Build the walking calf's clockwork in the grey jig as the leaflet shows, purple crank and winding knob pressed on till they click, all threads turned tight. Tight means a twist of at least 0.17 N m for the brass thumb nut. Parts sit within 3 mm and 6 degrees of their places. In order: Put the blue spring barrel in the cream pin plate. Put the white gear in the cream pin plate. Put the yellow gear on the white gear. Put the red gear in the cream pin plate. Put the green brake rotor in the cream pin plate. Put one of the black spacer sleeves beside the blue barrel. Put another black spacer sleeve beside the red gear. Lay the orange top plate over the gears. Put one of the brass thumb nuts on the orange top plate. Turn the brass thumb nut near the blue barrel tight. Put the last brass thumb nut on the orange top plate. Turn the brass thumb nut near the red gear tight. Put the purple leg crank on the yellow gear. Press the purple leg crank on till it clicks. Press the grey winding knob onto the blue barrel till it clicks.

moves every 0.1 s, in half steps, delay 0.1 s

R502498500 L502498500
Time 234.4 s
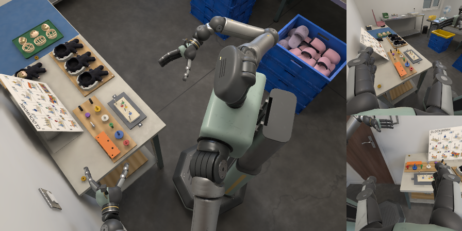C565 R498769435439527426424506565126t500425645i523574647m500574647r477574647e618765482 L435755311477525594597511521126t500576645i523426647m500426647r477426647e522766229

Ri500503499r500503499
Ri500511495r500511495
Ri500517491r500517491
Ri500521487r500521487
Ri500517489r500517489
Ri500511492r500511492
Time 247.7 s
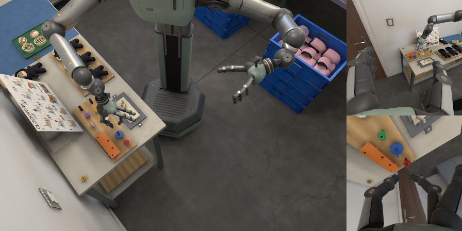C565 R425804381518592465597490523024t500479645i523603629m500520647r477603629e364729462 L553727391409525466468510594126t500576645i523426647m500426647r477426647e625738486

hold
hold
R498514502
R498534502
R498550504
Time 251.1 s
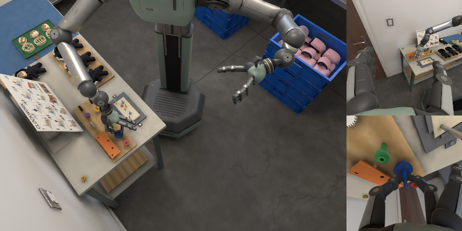C565 R424827380519592465596490525006t500488645i523596634m500512647r477596634e367738464 L553727391409525466468510594126t500576645i523426647m500426647r477426647e625738486

R511436536500498500500i500493505r500493505
R522442561e473474521
R527460583500496500500e473480529
R531476591i500498501r500498501
R533484595500496498500i500498501r500497501
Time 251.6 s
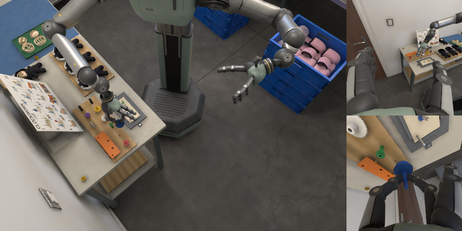C565 R429813395519592465596490527006t500488645i523589640m500512647r477589640e360733470 L553727391409525467468510594126t500576645i523426647m500426647r477426647e625738486

R533490591500496498500i500497502r500497502
R526510573500496500500i500496502r500496502
R518530549r500495502
R509538524i500499501r500498501
R502536510i500498501r500497501
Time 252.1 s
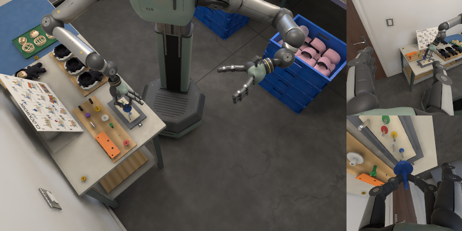C565 R435815413521591465595490529006t500488645i523584643m500512647r477583643e358735477 L553727391409525466468510594126t500576645i523426647m500426647r477426647e625737486

R498518502500498498500i500498501r500496502
R498504502i500501499r500496502
R498498502500500500500i500500499r500497501
hold
Ri500497501
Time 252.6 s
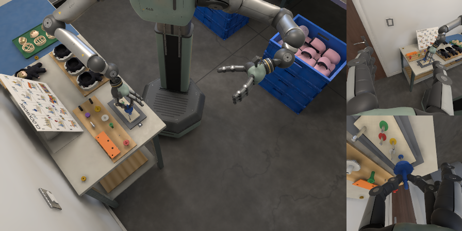C565 R436820414521591466595489530006t500488645i523584643m500512647r477579645e358737478 L553727391409525466468510594126t500576645i523426647m500426647r477426647e625737486

Ri500495502
hold
hold
R498506502
R498514502
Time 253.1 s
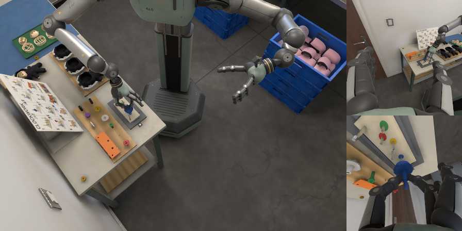C565 R436820414521591466595489529006t500488645i523578645m500512647r477578645e358737478 L553727391409525466468510594126t500576645i523426647m500426647r477426647e625737486

hold
hold
R500500502
hold
hold
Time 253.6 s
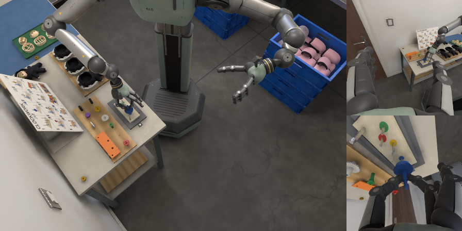C565 R436822414521592466595489529006t500488645i523578645m500512647r477578645e358738478 L553727391409525466468510594126t500576645i523426647m500426647r477426647e625737486

R498498502
hold
hold
R498510502
R498524502498500498500
R498530502
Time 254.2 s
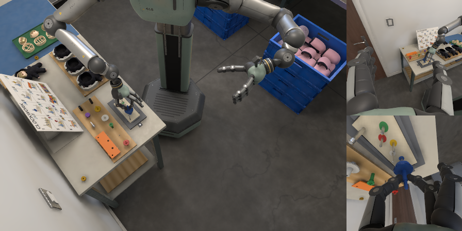C565 R436823413521591466595489529006t500488645i523578645m500512647r477578645e358739479 L553727391409525466468510594126t500576645i523426647m500426647r477426647e625737486

R498530504
R498524502
R500520502t500506498m500489496
R500510502t500502499m500496498
Rt500499500m500501500
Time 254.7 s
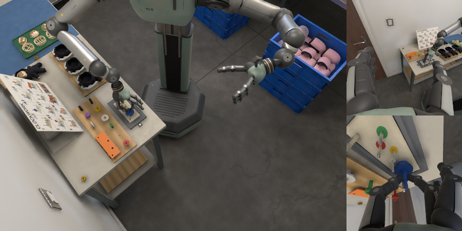C565 R436831414522591465595488529006t500488645i523578645m500512647r477578645e359742480 L553727391409525466468510594126t500576645i523426647m500426647r477426647e625737486

hold
Rt500499500
Rt500499500m500501500
Rt500497500m500503500
Rt500492499i500508496m500506499r500508496
Rt500493500i500514493m500505500r500514492
Rt500495500i500514492m500502500r500514492
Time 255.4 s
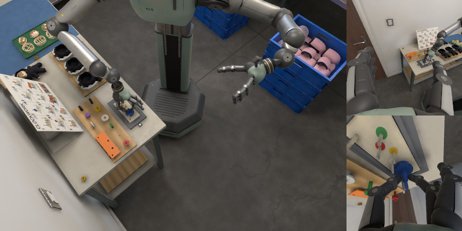C565 R436830414522591465595488530017t500483645i523581643m500517647r477581643e359742480 L553727391409525466468510594126t500576645i523426647m500426647r477426647e625737486

Rt500498500i500513491r500513492
R498488502i500512491r500510493
R498468502r500509493e494482490
R500442502r500507495
R498420502i500503498
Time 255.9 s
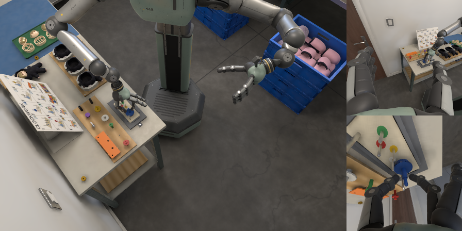C565 R435826414522591465595489530021t500480645i523600631m500519647r477599632e358738479 L553727391409525466468510594126t500576645i523426647m500426647r477426647e625738486

R482416499500504500500t500499500m500501500
R456428491502508502500
R431458484502512502500
R415492479502516500500i500501499
R405518479502518500500
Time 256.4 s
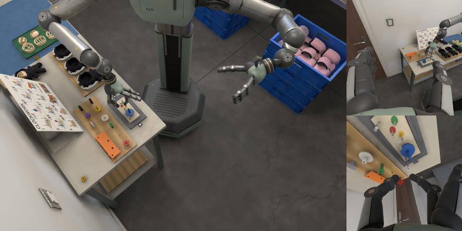C565 R425809411519591464597489523023t500479645i523602630m500519647r477602629e353729483 L553727391409525466468510594126t500576645i523426647m500426647r477426647e625738486

R403526479500518500500
R415534481500516500500
R434552486500514502500
R460558491500508502500e504512502
R484550499500504500500
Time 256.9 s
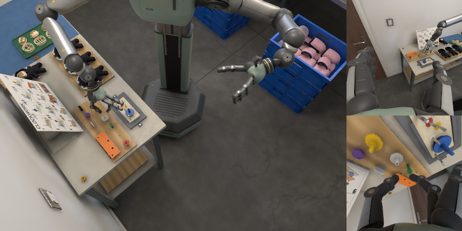C565 R403820405513592463599489508023t500479645i523601630m500519647r477602629e351729488 L553727391409525466468510594126t500576645i523426647m500426647r477426647e625738486

R496532500
R500514504
R500502502
hold
hold
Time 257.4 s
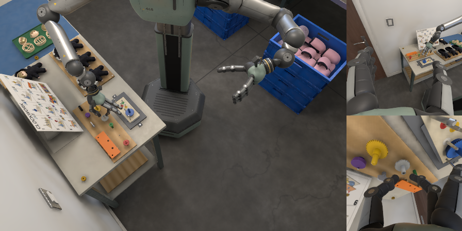C565 R402826405513592463599489507023t500479645i523601630m500519647r477602629e352731488 L553727391409525466468510594126t500576645i523426647m500426647r477426647e625737486

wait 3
R500510502
R500522502
R500526502
R500522502t500502500i500501499m500498500
R500512504500498502500t500505500m500494500
hold
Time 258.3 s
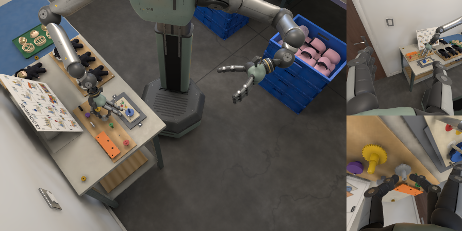C565 R402831405513592463599489507023t500479645i523601630m500519647r477602629e353733488 L553727391409525466468510594126t500576645i523426647m500426647r477426647e625737486

Rt500505500m500494500
Rt500505500m500494500
Rt500505500m500494500
Rt500502500m500497500
Rt500503499i500501499m500494497r500499501
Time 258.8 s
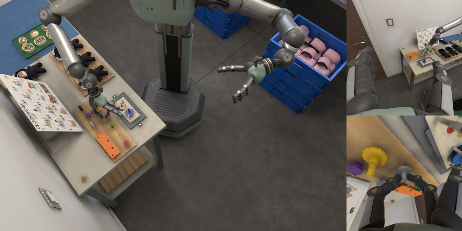C565 R402831405512592463599490508009t500485645i523601631m500512648r477602629e353733487 L553727391409525466468510594126t500576645i523426647m500426647r477426647e625737486

Rt500505497i500499501m500489494r500496503
R498498502t500508496i500495504m500486493r500494505
R500484502i500493506m500488494r500494505
R500466502t500509497i500493506m500488495r500494505
R504446504i500494505r500494505
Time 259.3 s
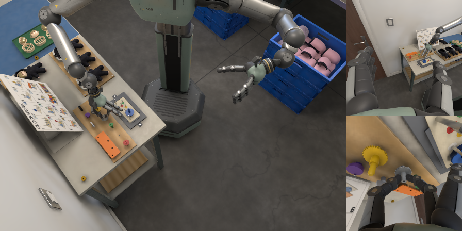C565 R402829405512592463599490508007t500486644i523595635m500510646r477597634e352732488 L553727391409525466468510594126t500576645i523426647m500426647r477426647e625737486

R516432509500498498500r500493505
R543434521500490498500
R569448534500482500500i500498501
R589460539500478500500i500498501r500496502
R593474543500478500500i500497502r500496502e511506472
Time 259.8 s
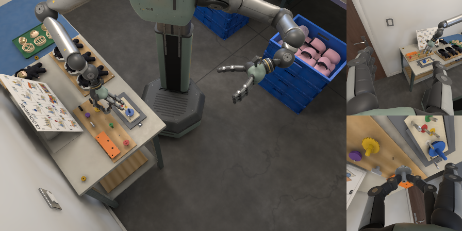C565 R413814410516592464598490517006t500486645i523589640m500510646r477589640e351729487 L553727391409525466468510594126t500576645i523426647m500426647r477426647e625737486

R579502537500482500500i500496502r500496502
R559524528500486500500i500496502r500495503
R531536517
R508536508i500497502r500496502
R498524504i500496502r500498501
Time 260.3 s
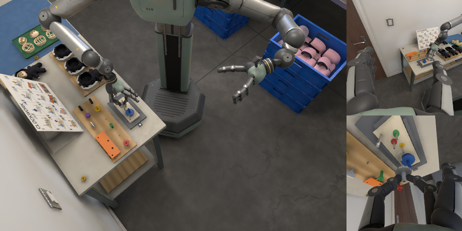C565 R429818417520592466595490529006t500486645i523584642m500510646r477582644e354734483 L553727391409525466468510594126t500576645i523426647m500426647r477426647e625737486

R498508502498498500500
Ri500499500r500499500
R500496502500500498500i500499500
Ri500498501r500499500
R498498500i500497501r500498501
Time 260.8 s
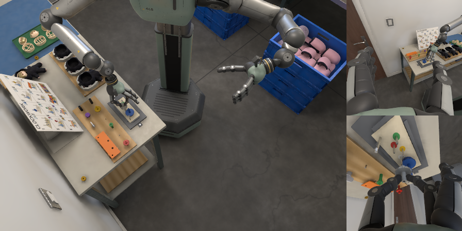C565 R429819417521592466595489530006t500486645i523580644m500510646r477580644e354734484 L553727391409525466468510594126t500576645i523426647m500426647r477426647e625737486

hold
hold
hold
R500502502498500504500
R500504504498500508500
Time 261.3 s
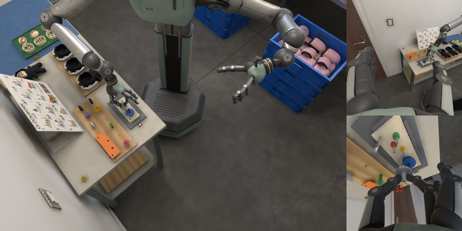C565 R429820417520592466595491530006t500486645i523578645m500510646r477578645e354734484 L553727391409525466468510594126t500576645i523426647m500426647r477426647e625737486

R500508504498500506500
R500510502498500504500
hold
hold
R498500502
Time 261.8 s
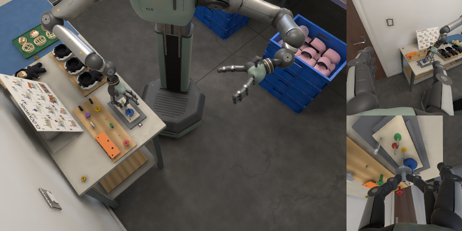C565 R429822417517592465595494530006t500486645i523578645m500510646r477578645e355736483 L553727391409525466468510594126t500576645i523426647m500426647r477426647e625737486

R498500502500502500500
hold
R500498502500500500500
hold
hold
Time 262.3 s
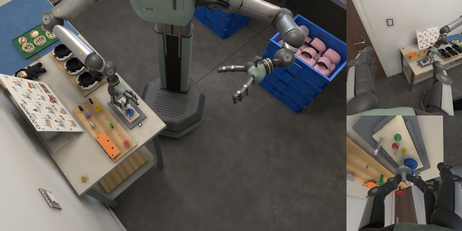C565 R429822417516592465595494529006t500486645i523578645m500510646r477578645e356736483 L553727391409525466468510594126t500576645i523426647m500426647r477426647e625737486

R500512504
R500524504498498500500
R498532504
R498530502
R500526502
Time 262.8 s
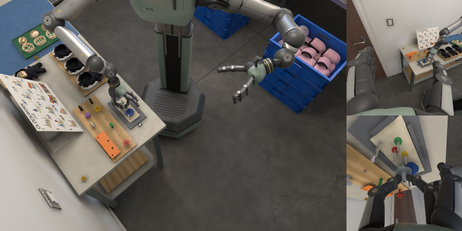C565 R429828417517592464595495530006t500486645i523578645m500510646r477578645e356738484 L553727391409525466468510594126t500576645i523426647m500426647r477426647e625737486

R500520502t500506498m500491497
Rt500502499m500497499
Rt500499500m500500499
Rm500501500
Rt500499500
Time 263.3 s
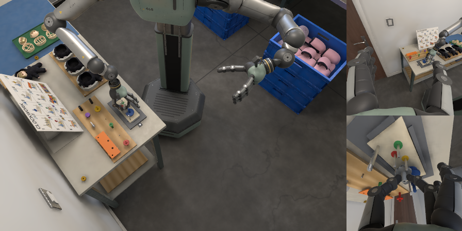C565 R429830417517592464595495530009t500485645i523578645m500512647r477578645e357740484 L553727391409525466468510594126t500576645i523426647m500426647r477426647e625737486

Rt500499500m500501500
Rt500497500m500503500
Rt500494500i500508496m500507500r500508496
Rt500495500i500516491m500505500r500514492
Rt500497500i500517490r500519488
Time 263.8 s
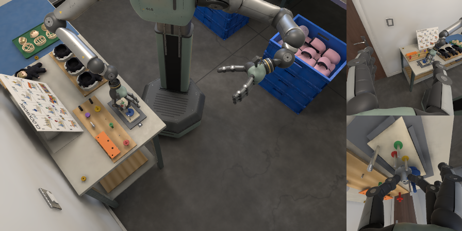C565 R429831417517592464595495530019t500481645i523584642m500517647r477584642e357740484 L553727391409525466468510594126t500576645i523426647m500426647r477426647e625737486

Ri500516490r500515489
R500486502i500510492r500511491
R498466502t500501500i500507494r500507495
R494442500r500504498
R490420500i500503498r500502498e484460491
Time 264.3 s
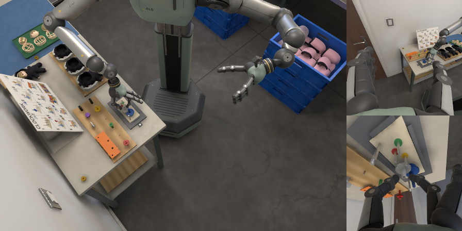C565 R429826418517592464595495530021t500480645i523600631m500518647r477602630e356738484 L553727391409525466468510594126t500576645i523426647m500426647r477426647e625737486

R468422503500498498500
R436440502502494498500r500501499
R412466503502492498500
R400486505502492496500
R398496503502492496500
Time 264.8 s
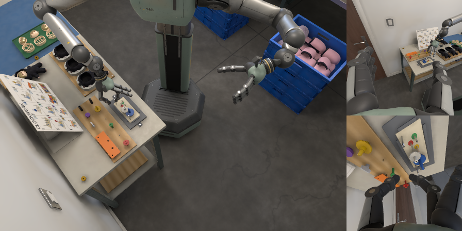C565 R412811418520592466593492535020t500481645i523603629m500518647r477603629e348723494 L553727391409525466468510594126t500576645i523426647m500426647r477426647e625738486

R398498503502490496500
R412514503502490498500
R430536502500494498500
R456548503
R482544501
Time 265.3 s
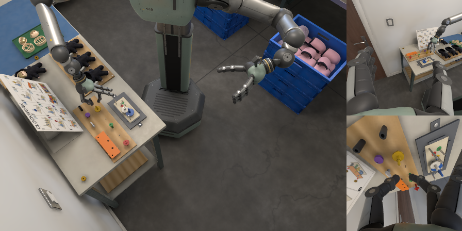C565 R391817418525592469591489541020t500481645i523603629m500518647r477602629e346720503 L553727391409525466468510594126t500576645i523426647m500426647r477426647e625738486

R498530502
R502512502500498502500
hold
R500498502500500500500
hold
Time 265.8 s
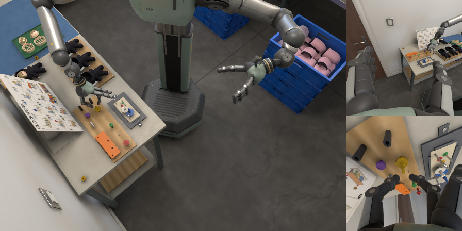C565 R390821418524592469590490542020t500481645i523603629m500518647r477602629e346721502 L553727391409525466468510594126t500576645i523426647m500426647r477426647e625738486

hold
hold
R502512502
R502526500500502500500
R500530500
R498524500t500502500m500498500
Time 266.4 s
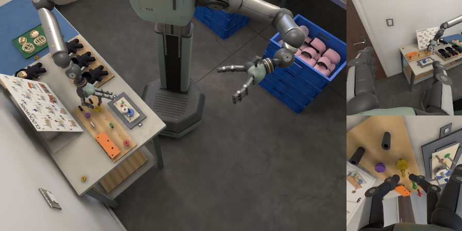C565 R390825418524592469591490541020t500481645i523603629m500518647r477602629e347723501 L553727391409525466468510594126t500576645i523426647m500426647r477426647e625738486

R500512502t500505500m500495500
Rm500495500
Rt500505500m500494500
Rt500505500m500494500
Rt500505500m500494500
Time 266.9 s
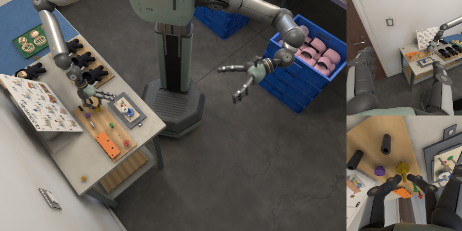C565 R390827418524592469591490541008t500486645i523603629m500511647r477602629e347724500 L553727391409525466468510594126t500576645i523426647m500426647r477426647e625738486

Rt500505500m500494500
Rt500502499m500496498
Rt500504498i500498502m500491496r500497503
R500496502t500507496i500495505m500487493r500494505
R500484502t500508496i500492506m500487494r500494505
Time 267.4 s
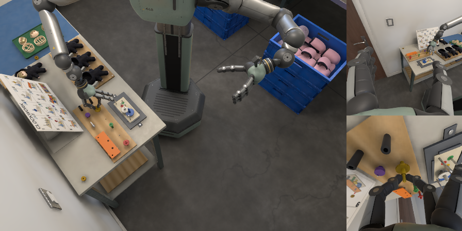C565 R390827418524592469591490541004t500488645i523601631m500509647r477600631e347724500 L553727391409525466468510594126t500576645i523426647m500426647r477426647e625738486

R500468502t500509496i500493506m500487494r500494505
R504450504i500494505r500494505
R516436503i500493505r500493505e492470506
R542436509i500494504r500493505
R572448514500502498500
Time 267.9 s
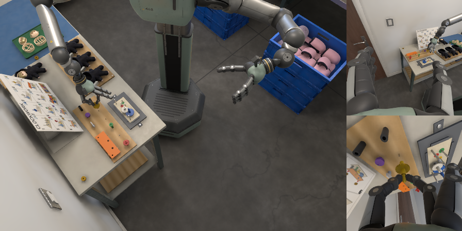C565 R395814418524592469591490540003t500488645i523590639m500509646r477591639e346719502 L553727391409525466468511594126t500576645i523426647m500426647r477426647e625737486

R593462515i500496502r500495503
R601476517500502500500i500496503r500497502
R603482517i500495503
R601486517500502500500r500498501
R582508513i500501499r500499500
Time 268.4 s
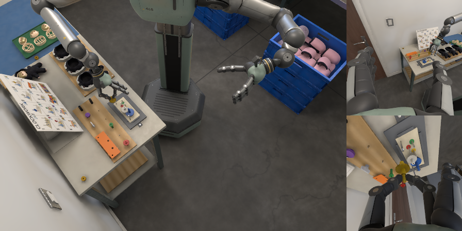C565 R421807422524592468592490538003t500488645i523584643m500509646r477586642e348724493 L553727391409525466468510594126t500576645i523426647m500426647r477426647e625737486

R556530512i500500499
R530538509i500499500r500498501
R508534504i500497502r500496502
R498520502i500495502
hold
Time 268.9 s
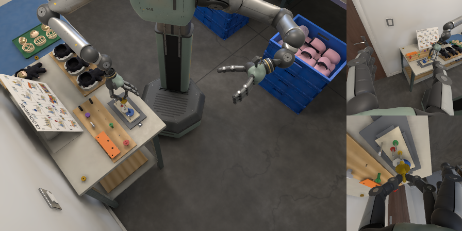C565 R429815424524592468592490538003t500488645i523582644m500509646r477582643e352731488 L553727391409525466468510594126t500576645i523426647m500426647r477426647e625737486

R498500502i500498500r500497501
R500500502500502500500i500498501
hold
Rr500498501
hold
hold
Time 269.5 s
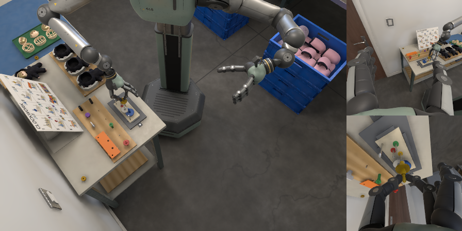C565 R429815424524592468592490537003t500488645i523577645m500509646r477578645e352731488 L553727391409525466468510594126t500576645i523426647m500426647r477426647e625737486

R500506502
R500514502500500502500e502502494
R500512502
hold
hold
hold
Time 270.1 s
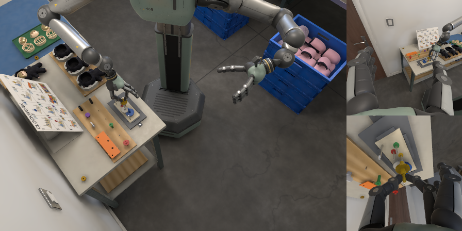C565 R429818424523592468592490537003t500488645i523577645m500509646r477578645e352732488 L553727391409525466468510594126t500576645i523426647m500426647r477426647e625737486

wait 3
R498512502498500500500
R498524502
R498530504
R498530504
R498526502
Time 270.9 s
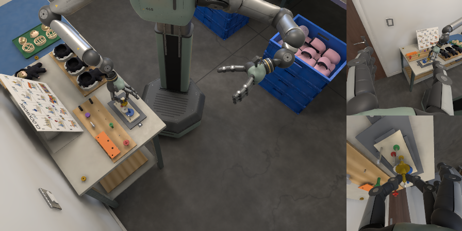C565 R429823424523592467592491537003t500488645i523577645m500509646r477578645e353734489 L553727391409525466468510594126t500576645i523426647m500426647r477426647e625737486

R498520502t500507498m500490496
R498510502t500502499m500497499
R500502502500498500500t500499500m500501500
hold
Rt500499500
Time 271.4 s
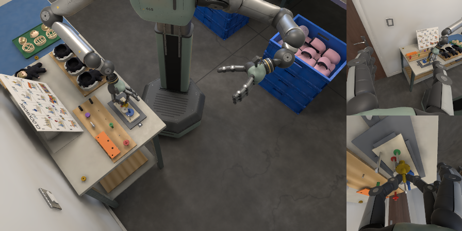C565 R429826424523592468592491538006t500487645i523577645m500510647r477578645e353735489 L553727391409525466468510594126t500576645i523426647m500426647r477426647e625737486

Rt500499500m500501500
Rt500497500m500503500
Rt500494500i500508496m500507500r500508496
Rt500495500i500514492m500505500r500514492
Rt500497500i500517490r500517490
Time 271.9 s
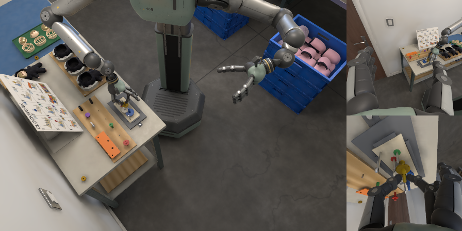C565 R429826424523592468592491538011t500485645i523579645m500513647r477579645e353735489 L553727391409525466468510594126t500576645i523426647m500426647r477426647e625737486

R498494502i500513491r500513491
R498472502i500511492r500511492
R500446500t500499500i500509493m500502500r500508494
R502422492498502500500t500498500m500503500r500506495
R503416476
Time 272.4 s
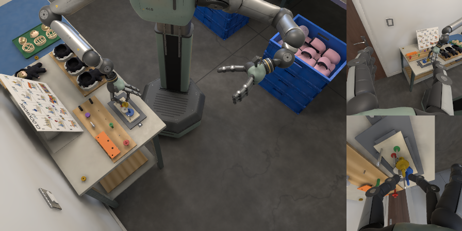C565 R429821424523592467592491538018t500482645i523599632m500517647r477600632e352733489 L553727391409525466468510594126t500576645i523426647m500426647r477426647e625737486

R506440440t500498500
R511476410500500502500r500503497e528502423
R511500396498500504500e537510419
R511512394r500504496e542516427
R513516398496500502500e544516433
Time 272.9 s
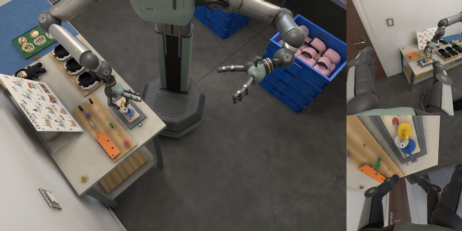C565 R431810402521592466592493538022t500479645i523602630m500519647r477600632e359732470 L553727391409525466468510594126t500576645i523426647m500426647r477426647e625737486

R511516400r500504496
R511516398496500502500r500504496
R509520400496500504500
R509536412496500502500
R506550436496500502500
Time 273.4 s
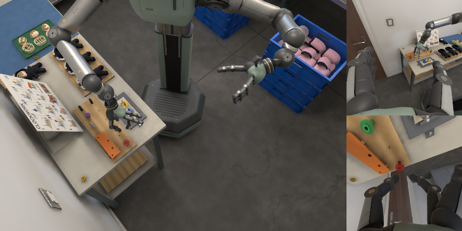C565 R434814376519591464592496538023t500479645i523602630m500519647r477599632e371735456 L553727391409525466468511594126t500576645i523426647m500426647r477426647e625738486

R501552468
R498544494
R496524506
R498506504
hold
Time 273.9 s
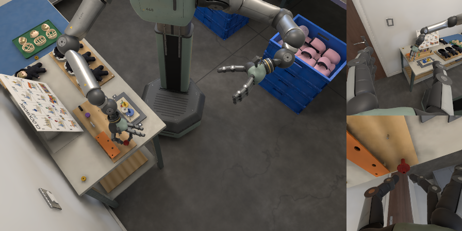C565 R435826367518591463592497538023t500479645i523602630m500519647r477599632e378739452 L553727391409525466468510594126t500576645i523426647m500426647r477426647e625738486

hold
hold
hold
R498498504
hold
